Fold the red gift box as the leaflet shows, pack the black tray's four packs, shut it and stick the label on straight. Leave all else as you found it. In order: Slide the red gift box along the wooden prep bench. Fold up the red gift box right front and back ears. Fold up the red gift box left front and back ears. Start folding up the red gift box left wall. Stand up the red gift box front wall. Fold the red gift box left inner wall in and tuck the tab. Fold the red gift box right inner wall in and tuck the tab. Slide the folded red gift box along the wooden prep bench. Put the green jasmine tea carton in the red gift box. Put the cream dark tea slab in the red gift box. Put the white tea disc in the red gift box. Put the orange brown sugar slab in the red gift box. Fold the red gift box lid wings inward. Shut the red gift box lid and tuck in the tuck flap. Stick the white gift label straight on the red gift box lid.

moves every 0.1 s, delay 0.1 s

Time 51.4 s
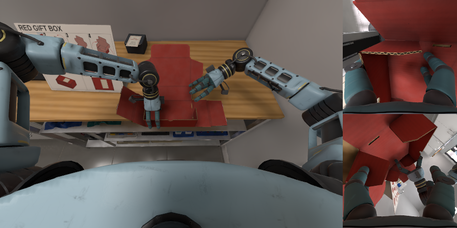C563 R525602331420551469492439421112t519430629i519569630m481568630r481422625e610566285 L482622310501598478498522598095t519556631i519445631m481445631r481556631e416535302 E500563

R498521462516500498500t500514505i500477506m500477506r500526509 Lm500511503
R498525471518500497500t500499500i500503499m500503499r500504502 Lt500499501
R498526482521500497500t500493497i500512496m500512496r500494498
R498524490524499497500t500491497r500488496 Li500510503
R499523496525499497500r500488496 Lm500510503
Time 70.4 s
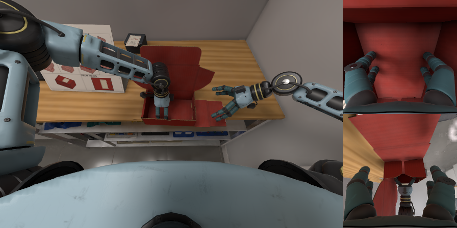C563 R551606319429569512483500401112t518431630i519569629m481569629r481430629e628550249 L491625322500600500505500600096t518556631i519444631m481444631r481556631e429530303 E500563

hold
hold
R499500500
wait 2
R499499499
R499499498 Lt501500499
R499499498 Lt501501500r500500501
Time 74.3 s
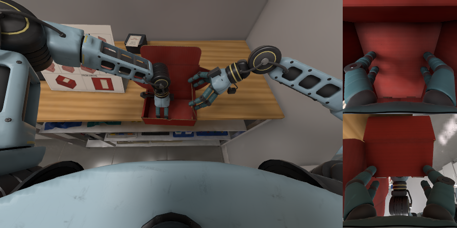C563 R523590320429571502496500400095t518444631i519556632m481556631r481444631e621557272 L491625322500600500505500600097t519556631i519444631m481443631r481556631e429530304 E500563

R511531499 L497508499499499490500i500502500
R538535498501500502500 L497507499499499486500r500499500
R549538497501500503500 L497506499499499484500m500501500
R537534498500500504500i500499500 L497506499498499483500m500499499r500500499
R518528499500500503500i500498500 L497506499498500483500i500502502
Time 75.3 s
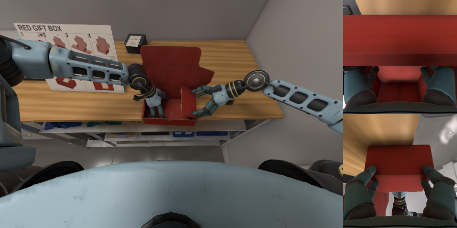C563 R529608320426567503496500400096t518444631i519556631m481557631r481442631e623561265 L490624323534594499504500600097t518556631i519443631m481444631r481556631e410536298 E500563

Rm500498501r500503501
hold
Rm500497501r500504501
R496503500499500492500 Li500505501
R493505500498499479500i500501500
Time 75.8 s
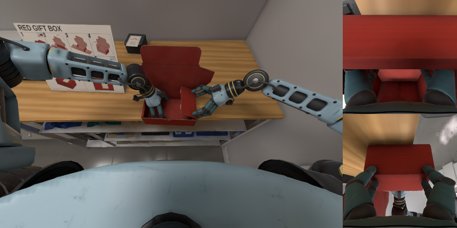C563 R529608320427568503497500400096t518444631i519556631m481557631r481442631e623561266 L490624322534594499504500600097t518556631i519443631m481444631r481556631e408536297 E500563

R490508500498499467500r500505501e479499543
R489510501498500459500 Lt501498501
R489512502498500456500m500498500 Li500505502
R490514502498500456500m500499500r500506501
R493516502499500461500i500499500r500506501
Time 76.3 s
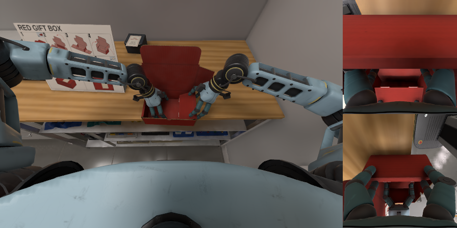C563 R527611320467594500497499400098t519443631i519558631m481555632r481443631e614560282 L490623323534594499504500600097t519556631i519443631m481444631r481556631e408536298 E500563

R496518502499500471500t500501501i500498500m500501500
R499516503499500477500i500497501r500505501
R501512503499500478500t499502501i500496501
R502507503499500474500i500495502
R502503503499500469500i500494502r500501501e452485527 Li500505502
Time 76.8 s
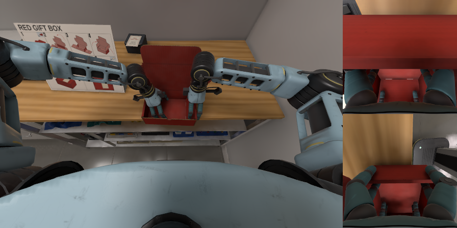C563 R526615321504600500497500400100t519444631i519559630m481556631r481447631e597559298 L490623323535594499504500600097t519557631i519443631m481444631r481556631e409536298 E500563

R502501502498500466500i500493502m500499500e445476527
R504500502498500463500m500499500r500499501e439470524 Li500505502
R505500502499501466500t497500499i500493501m500499500e441472520 Lt500497501
R505501503499501474500t497500499r500499501e455479513 Li500505501e501504501
R503499502507499488500t497499499i500494500e478475505
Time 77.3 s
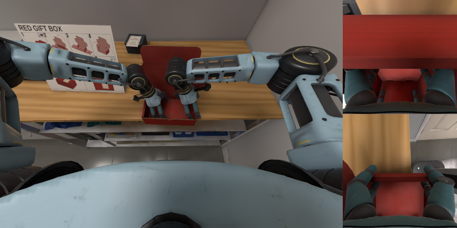C563 R528614321545589499498500400095t520446632i519557632m481557630r481446631e578550307 L490623323535594499504500600097t519557631i519444631m481444631r481556631e409536298 E500563

R502494500521495500500i500494500m500498502e499469499
R500490499530488508500t497498499e515467494
R498491498533480513500t499499500m500495502r500499500 Lt500496500
R498497499525478514500t501500500m500493502 Li500506502
R499504501515482511500m500492502
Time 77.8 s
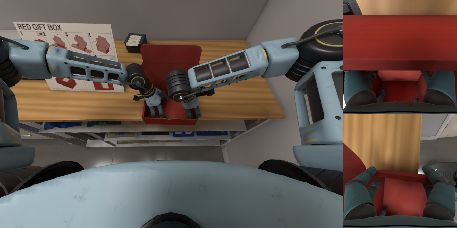C563 R528611321539588528508527404094t517444631i519554631m481561630r481445632e579539307 L490623322535594499503500600097t518557631i519444631m481444631r481556631e409535297 E500563

R501507501507488507500m500493502
R502508501502493504500i500500501m500494501e512507497 Lt501496502
R502508500499496502500m500496501e511510498 Lt501496502
R503508501496498500500i500502500
R502504502490501502500m500499500
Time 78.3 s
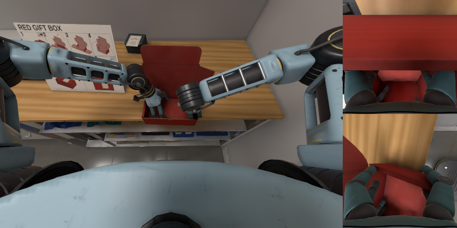C563 R526613322522587543520540410093t519443631i519553632m481552632r481445632e586539304 L490623322535594499503500600097t519557631i519443631m481444631r481556631e409536297 E500563

R500497502481505506500i500503499m500501500 Lt501495501
R499488503470506510500m500503499
R499481505459506512500t500504502m500504500
R498480505459507515500m500503499
R495486505470512517500t500505502i500501500 Lt500494501
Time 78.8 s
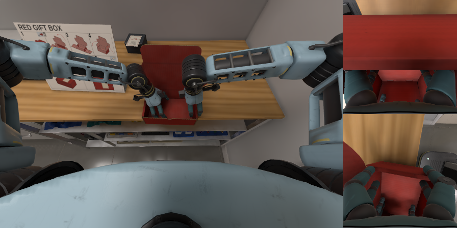C563 R525608322515598511511509401097t519442630i519555631m481554632r481445632e590540303 L490623323535594499504500600097t519557631i519444631m481444631r481556631e409536298 E500563

R495496503486514516500m500501499 Lt500494502
R496506500500511511500m500501500
R498511498506506506500t499505502 Lt500494502
R499514498
R500513499500501502500t499506502
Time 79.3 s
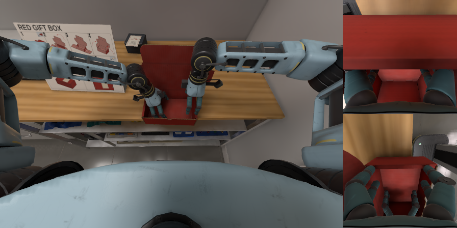C563 R523606322500600500498500400098t519442631i519556631m481556631r481445632e595542300 L490623323535594499503500600097t519557631i519443631m481444631r481556631e409536298 E500563

hold
Rt499506501i500498501 Li500507501
hold
Ri500498502 Lt500493501
Li500507502
R500511498t499507502
R500503497
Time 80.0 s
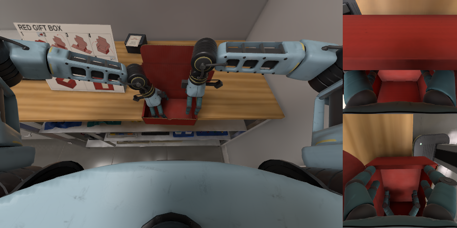C563 R523606322500600500497500400098t518443631i519557630m481556631r481445632e596542300 L490623323535594499503500600097t519557631i519444631m481444631r481556631e409536298 E500563

R501494496t500508502
R508494496
R514497496500500501500t500507501i500499501
R513508498500500500500t500499500i500501500
R507520499500500499500t500495499i500501499e502504499 Li500509503
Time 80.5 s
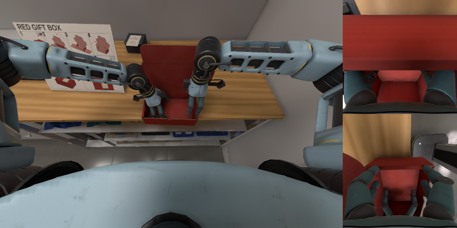C563 R525604320499600500497500400089t518450633i519555632m481556631r481445632e598542298 L490623322535594499503500600097t518556631i519443631m481444631r481556631e409535297 E500563

R501530501
R499533501500500498500t500496499
R499525501500500491500 Li500509502
R500513502500500482500 Li500510502
R500504502499500473500
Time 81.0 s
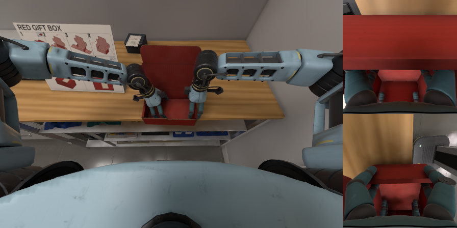C563 R527615321502600499497499400097t518444631i519557631m481556631r481445632e597545299 L490623322535594499503500600097t518556631i519443631m481444631r481556631e409536297 E500563

R500499502499500468500 Lt501493502
R500497502499500465500t501500500i500498501
R500495501500500466500i500497501e438489516
R499496501500500476500e451488510 Lt500493502
R499496501503500488500t500499499r500499499e473487504 Li500510502
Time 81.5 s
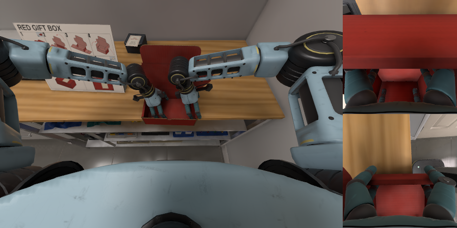C563 R528615321543590498497499400097t519445632i519557631m481556631r481444632e576543307 L490623322535594499504500600097t519557631i519443631m481444631r481556631e409535297 E500563

R500493500515497500500e499482498
R500491499528491508500t498498499i500497500
R497489498533483512500t498498499
R496492497530478514500t499500500m500496501e527487491 Lt500492502
R496499499520480512500m500495501
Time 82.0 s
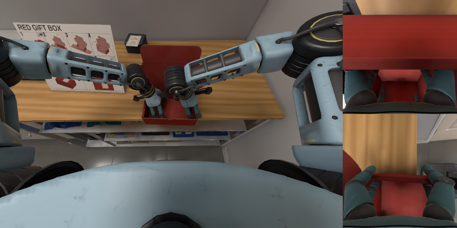C563 R528612322542588523505523403095t519443631i519555631m481560630r481444631e576535307 L490623322535594499503500600097t519557631i519444631m481444631r481556631e409535297 E500563

R498505500509485509500i500501500m500494501
R500510502500491506500
R501512502495496503500
R501511501494498501500i500501500
R501509501495499500500i500501500 Li500510502
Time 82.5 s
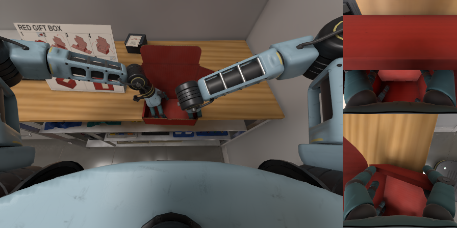C563 R526614322523588542520538410096t519443630i519555631m481554631r481444631e583535304 L490624322535594499503500600097t519557631i519444631m481444631r481556631e409536297 E500563

R501508501 Lt500491501
Rt499505502m500501500
Rt499506503m500502500
R501507502496499500500t499507503m500503500
Rt499508503m500504500
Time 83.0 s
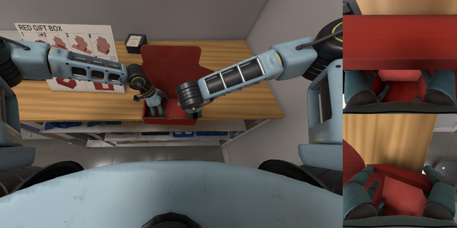C563 R526614322523588541520537409100t519440629i519556631m481553632r481444631e584536305 L490624323535594499503500600096t518556631i519444631m481444631r481556631e409536298 E500563

Rt498509503
Rt498510503m500504499
Rt498510503m500505499 Li500509502
R502507502495500500500t498511503 Lt501492502
R501501501489503504500
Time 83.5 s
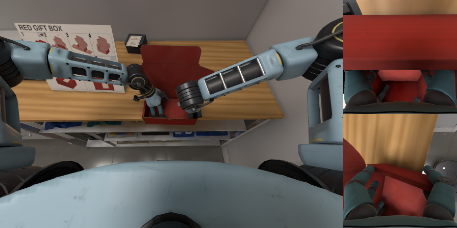C563 R526614322523588542521537410099t519441630i519556631m481554632r481444631e584535305 L490624323535594499503500600095t518556631i519444631m481444631r481556631e409536298 E500563

R499493501479506509500t497512503m500505499
R499484502466507512500m500504498
R499479503456506513500t499507502i500497501m500499500r500504501
R496481504461508516500t501507501i500491501m500491502r500510502
R494488503474513517500t501502500i500501500m500498500r500500501 Li500508502
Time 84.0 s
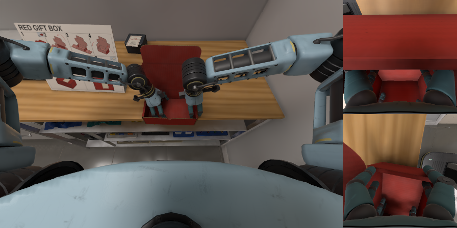C563 R526610322517596521513519403097t517442631i519556631m481559631r481444631e590536302 L490624323535594499503500600095t519556631i519444631m481444631r481556631e409536298 E500563

R494498501490514514500t501502500r500497500
R496506498503510509500i500505499r500495499 Lt501493501i500509502
R497511497506505505500t501503501 Lt501494501
R498512497t501504501
R499511498t500505501
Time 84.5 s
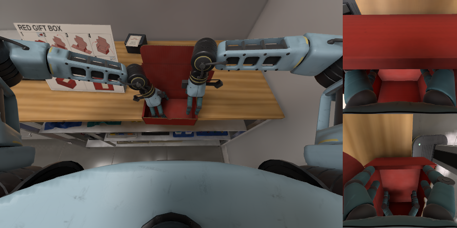C563 R523606322500600500497500400098t519442630i519556631m481556631r481444631e595538300 L490624322535594499503500600095t519555631i519444631m481444631r481556631e409536297 E500563

R500511498500501501500 Lt501494501
Lt501495501
Rt500506502i500500501
hold
Rt500507502
R500505498500501503500i500500502 Lt500495502
R501493495500500505500t500508502 Li500509502
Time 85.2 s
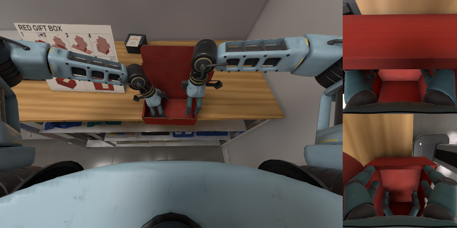C563 R523607322500600500497500400098t519442630i519556630m481556631r481444631e595538300 L490624323535594499504500600095t519555631i519444631m481444631r481556631e409536298 E500563

R509483493500500512500
R527479492501500522500
R546481493501500530500t500499500i500500499 Lt501496501i500510502
R558488496501500534500t500496499
R562493501501500534500t500495499
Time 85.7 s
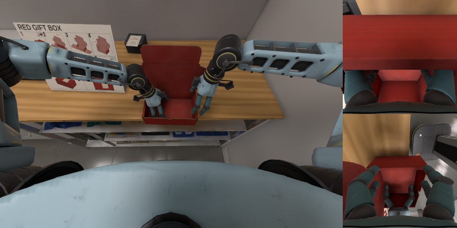C563 R530601319479598500498499400091t519449632i519556632m481556631r481444631e611541287 L490623322535594499503500600095t518555632i519444631m481444631r481556631e409535297 E500563

R561496509502501532500 Lt501496501
R553498520502501527500 Li500509502
R536499536501501520500
R512498542501500512500
R483496533e490498530
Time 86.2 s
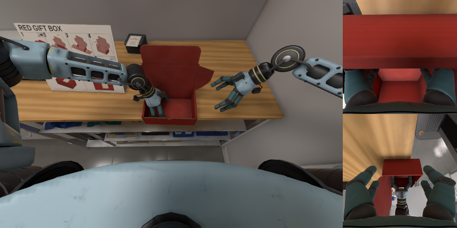C563 R552599325440580501498499400095t519444631i519556631m481556631r481444631e626548261 L490623323535594499504500600095t519556631i519444631m481444631r481556631e408536298 E500563

R467495515e491496526
R470494495e496496510
R482495479e503499492 Lt500497500
R491495466e508500478
R491496460
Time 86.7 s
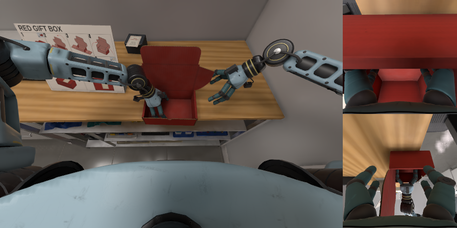C563 R544597331436577501498500400095t519444631i519556631m481556631r481444631e624548268 L490624322535594499504500600095t519555631i519444631m481444631r481556631e409536297 E500563

R484496461
R475496466500502500500
R466494474500505501500r500505501 Lt501498501
R461494483500508501500
R460494493500509501500r500506501 Lt501498502
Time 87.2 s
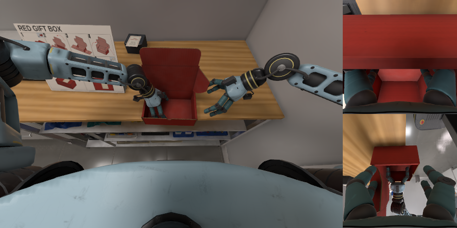C563 R537595315436577504494500400095t519444631i519556631m481556631r481440630e626548260 L490624322534594499504500600096t518555631i519444631m481444631r481556631e408536297 E500563

R463495502500509500500r500507501
R467497508501508500500e488493528
R476498510501506500500r500506502
R491499505500501501500
R510499499500496500500r500502501
